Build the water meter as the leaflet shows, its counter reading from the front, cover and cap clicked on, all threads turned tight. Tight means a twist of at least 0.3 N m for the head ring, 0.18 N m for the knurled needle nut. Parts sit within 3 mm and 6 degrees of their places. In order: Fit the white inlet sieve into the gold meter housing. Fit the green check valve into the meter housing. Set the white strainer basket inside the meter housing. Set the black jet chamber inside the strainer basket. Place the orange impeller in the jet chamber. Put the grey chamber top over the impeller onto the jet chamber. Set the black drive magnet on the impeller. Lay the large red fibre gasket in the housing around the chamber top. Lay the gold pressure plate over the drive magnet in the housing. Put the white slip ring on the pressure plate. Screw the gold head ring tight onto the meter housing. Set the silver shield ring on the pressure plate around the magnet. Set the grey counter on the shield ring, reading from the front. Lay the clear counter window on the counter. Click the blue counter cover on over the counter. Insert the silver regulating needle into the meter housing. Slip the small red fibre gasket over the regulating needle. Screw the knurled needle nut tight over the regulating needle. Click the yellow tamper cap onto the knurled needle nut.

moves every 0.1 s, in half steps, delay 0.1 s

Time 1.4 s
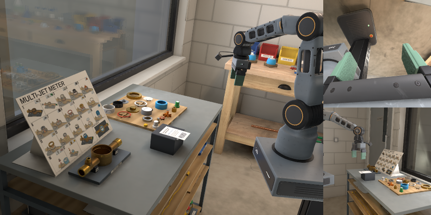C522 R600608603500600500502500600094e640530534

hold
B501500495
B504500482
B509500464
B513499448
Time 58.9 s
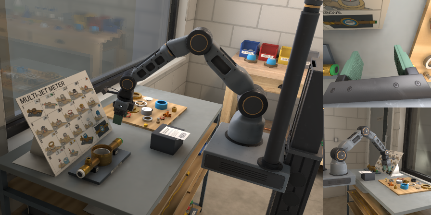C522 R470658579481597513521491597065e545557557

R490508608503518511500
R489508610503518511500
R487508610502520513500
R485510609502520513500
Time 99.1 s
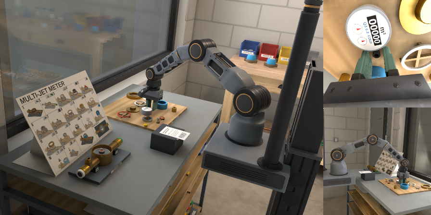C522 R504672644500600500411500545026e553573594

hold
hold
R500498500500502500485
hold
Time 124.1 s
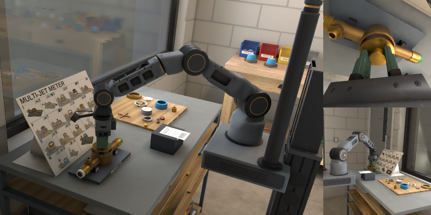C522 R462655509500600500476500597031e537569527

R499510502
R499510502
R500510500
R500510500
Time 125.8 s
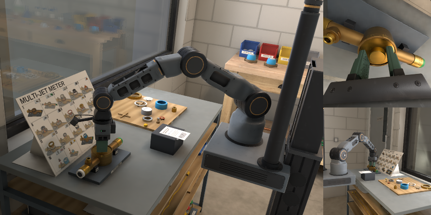C522 R462656509500600500476500597037e537568528

R516486588500506500540
R519498602500508500540
R519506606500508500540
R520510609501508503540
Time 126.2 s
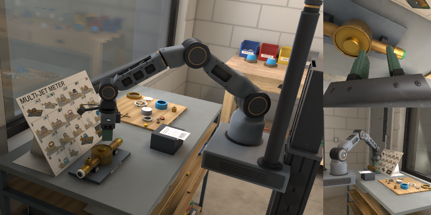C522 R465654528500600500481500598040e540562538

R520510609502508501536
R521508607500508500500
R519510606500508500500
R518510608502510501500
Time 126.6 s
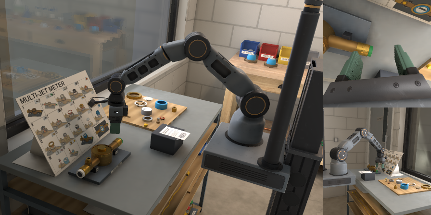C522 R470656551499600500487500599076e542559548

R518508608502510501500
R520508609500508500500
R521508607500508500500
R519510606500508500500
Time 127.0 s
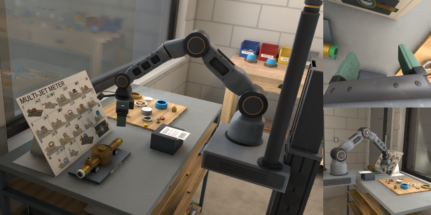C522 R474658574499600500493500600080e543559559

R519510606502508501500
R518510608502508501500
R518508608502508501500
R520508609500508500500
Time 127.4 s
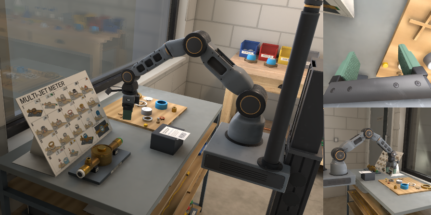C522 R478660597498600500499500600080e544563570

R521508607500508500500
R519510606500508500500
R518510608502508501500
R518510608502508501500
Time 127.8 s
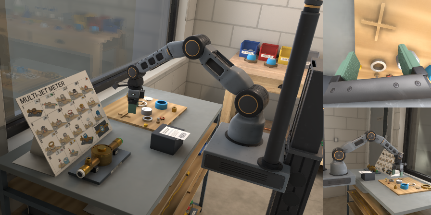C522 R483662620498600500505500600080e546570582

R519508606502508501500
R519508606501508503500
R519508606499508502500
R518508603500508500500
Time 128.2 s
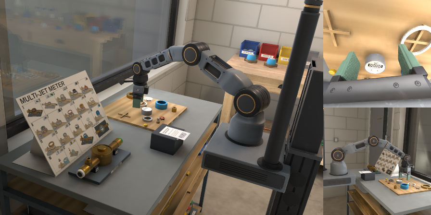C522 R487663643497600500511500599080e548582593

R514512582502508501500
R508514553
R504510525
hold
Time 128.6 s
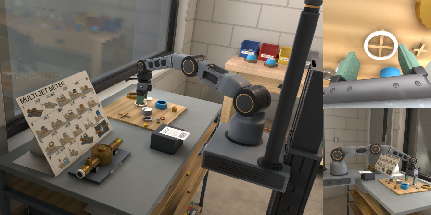C522 R490666658497600500515500599080e549595599

R499500502
hold
hold
R497504501
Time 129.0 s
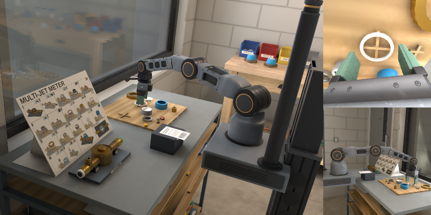C522 R490666659497600501515500599080e549595599

R493510500
R493518500
R496518500
R498514499
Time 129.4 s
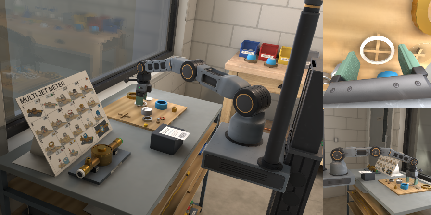C522 R489669659497600501515500599080e548600599

hold
hold
R500500500500502500486
hold
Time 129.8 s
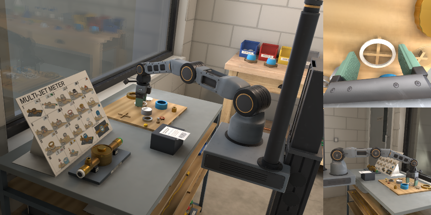C522 R489670659497600501515500599080e548600599

hold
hold
hold
hold
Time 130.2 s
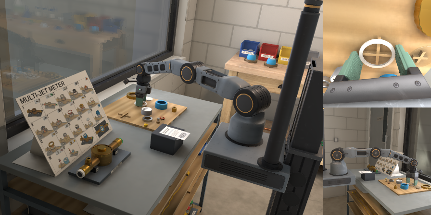C522 R489670659497600501516500599070e548600599

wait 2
R500484500
R499470495
R493464464500496500500
R487470430498494499500
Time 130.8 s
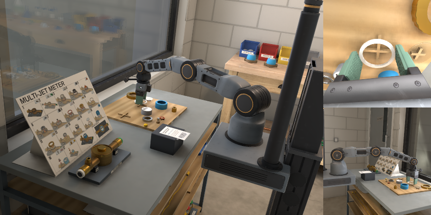C522 R488666656497600501515500599070e548593598

R485478406500492500500
R483488398500492500500
R484490393498492499500
R483492390498492499500
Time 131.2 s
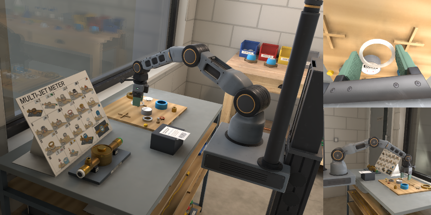C522 R484662635497600501509500600070e547575587

R483492390500492500500
R482492392500492500500
R481492394498492499500
R481494394498492499500
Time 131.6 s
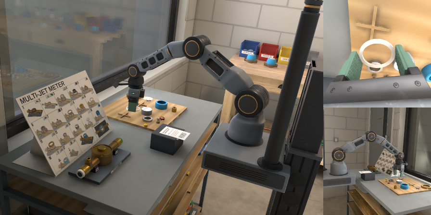C522 R480660612497600501503499600070e545566576

R482494392500492500500
R482492392500492500500
R483492395498492499500
R483492395498492499500
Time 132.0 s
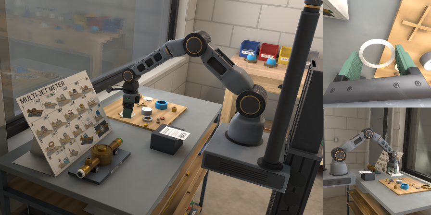C522 R476659589497600501497499600070e544561565

R482492392500492500500
R482492392500492500500
R482492392497490501500
R481492394497490501500
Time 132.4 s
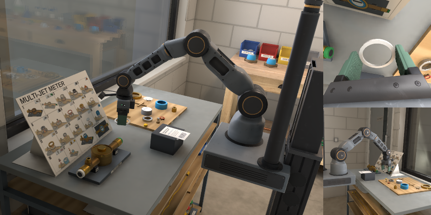C522 R472657566497600500491500600070e543558554

R482492392500492500500
R482492392500492500500
R481492394500492500500
R481492394500492500500
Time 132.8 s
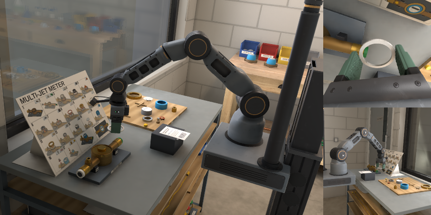C522 R468655543497600500485499599070e541559543

R482492392498492499500
R484492393497492501500
R482492397499492502500
R483494402500492500500
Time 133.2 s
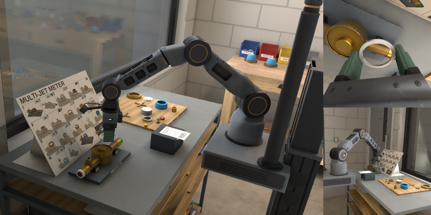C522 R464654520497600500479500598070e539563533

R488500426500494500500
R493506457500496500500
R497506482
hold
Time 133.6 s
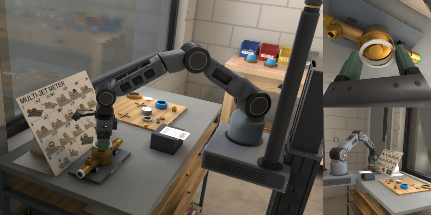C522 R462654509497600500476499597070e538567527

R498500499
hold
hold
R500504500
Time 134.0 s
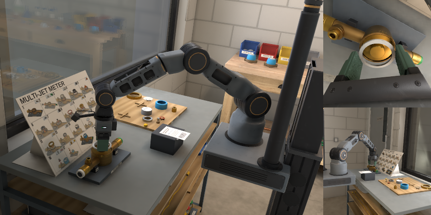C522 R462654509497600500476499597070e538567527

R499508502
R499512502
R500512500
R502512501
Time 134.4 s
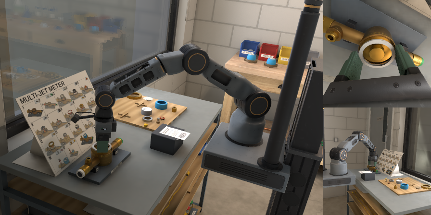C522 R462657509497600500476499597070e537568527

R500512500
R500512500
R500510500
R500506500
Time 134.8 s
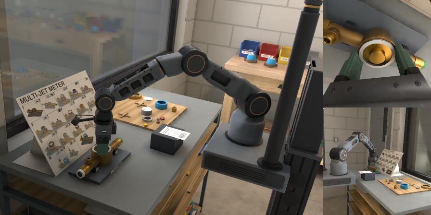C522 R462659509497600500476499597070e537569527

hold
hold
R502504501500500500510
R502504501500500500506
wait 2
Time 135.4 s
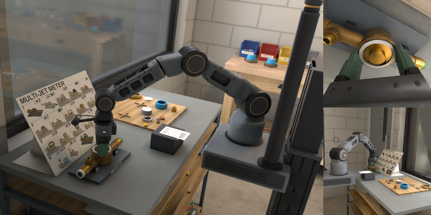C522 R462659509497600500476500597075e537569527

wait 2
R500496500
R500482500
R500468512502496501500
R504466544505486503500
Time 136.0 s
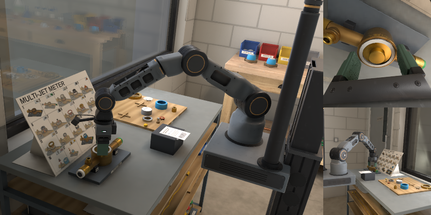C522 R462657509497600500476500597076e538568528

R506478577509478505518
R507492599513472505500
R508504609516468505500
R509508612516468505500
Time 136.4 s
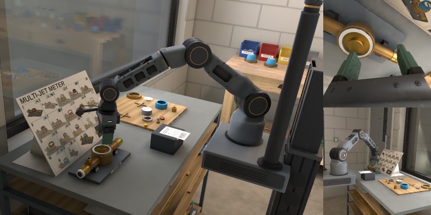C522 R463653526493600506459492591076e540561535

R509508612515468502500
R509506612515468502500
R509508612517468503500
R509508612518468501500
